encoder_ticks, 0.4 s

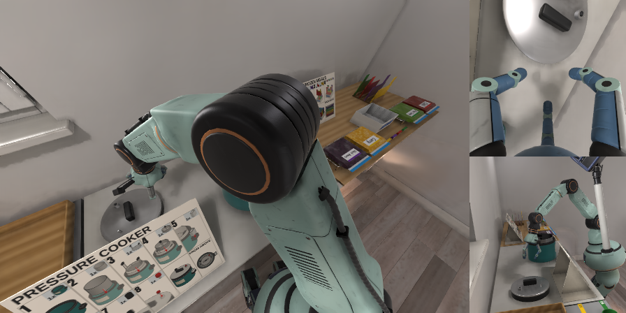R joints -45 27 93 -5 34 34, 411 439 993, 20 27 -94, 95 19 26, 76, tips 0 -46 146, 40 23 146, -39 23 146. Torso joints 266. Base. Camera 49 193 1511, 63 -14 -76, -21 -98 0
1534,2358,3106,1997,2440,2433,76,0,-46,146,40,23,146,-39,23,146,266,0,0,2048

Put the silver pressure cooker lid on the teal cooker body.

1463,2522,2842,1982,2689,2468,77,0,-46,146,40,23,146,-39,23,146,266,0,0,2048
